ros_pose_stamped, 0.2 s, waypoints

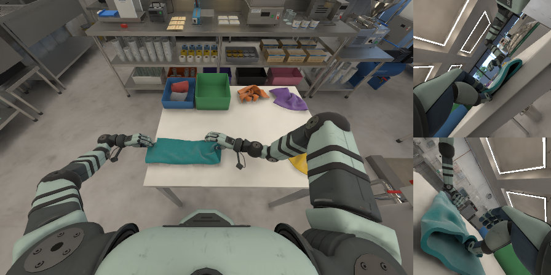R 467 -19 845, 26 69 -68, 23 64 74, 52, tips 13 7 104, 18 71 105, 3 72 105, -10 72 102. L 476 280 814, 5 -77 -64, -5 64 -77, 0, tips 12 -31 106, 16 -43 106, 4 -43 107, -11 -38 102. Base. Head 0 56. Camera 126 1 1409, 56 0 -83, 0 -100 0
right_pose: {position: {x: 0.4666, y: -0.0186, z: 0.8446}, orientation: {x: 0.159, y: 0.902, z: 0.396, w: 0.074}}
right_gripper: {position: 0.0520}
right_thumb: {thumb_x: 0.0129, thumb_y: 0.0069, thumb_z: 0.1042}
right_index: {index_x: 0.0178, index_y: 0.0713, index_z: 0.1049}
right_middle: {middle_x: 0.0033, middle_y: 0.0716, middle_z: 0.1053}
right_ring: {ring_x: -0.0104, ring_y: 0.0719, ring_z: 0.1023}
left_pose: {position: {x: 0.4758, y: 0.2801, z: 0.8139}, orientation: {x: -0.032, y: 0.905, z: -0.424, w: 0.012}}
left_gripper: {position: 0.0000}
left_thumb: {thumb_x: 0.0116, thumb_y: -0.0308, thumb_z: 0.1056}
left_index: {index_x: 0.0159, index_y: -0.0431, index_z: 0.1056}
left_middle: {middle_x: 0.0039, middle_y: -0.0432, middle_z: 0.1069}
left_ring: {ring_x: -0.0105, ring_y: -0.0379, ring_z: 0.1017}
base: {forward: 0.0000, left: 0.0000, turn_left: 0.000}
head: {pan: 0.000, tilt: 0.978}

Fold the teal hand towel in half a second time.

right_pose: {position: {x: 0.4711, y: -0.0175, z: 0.8439}, orientation: {x: 0.155, y: 0.900, z: 0.401, w: 0.070}}
right_gripper: {position: 0.0525}
right_thumb: {thumb_x: 0.0129, thumb_y: 0.0072, thumb_z: 0.1045}
right_index: {index_x: 0.0177, index_y: 0.0715, index_z: 0.1049}
right_middle: {middle_x: 0.0034, middle_y: 0.0720, middle_z: 0.1053}
right_ring: {ring_x: -0.0103, ring_y: 0.0719, ring_z: 0.1023}
left_pose: {position: {x: 0.4759, y: 0.2800, z: 0.8137}, orientation: {x: -0.032, y: 0.905, z: -0.424, w: 0.012}}
left_thumb: {thumb_x: 0.0144, thumb_y: -0.0535, thumb_z: 0.0962}
left_index: {index_x: 0.0160, index_y: -0.0281, index_z: 0.0988}
left_middle: {middle_x: 0.0040, middle_y: -0.0344, middle_z: 0.1019}
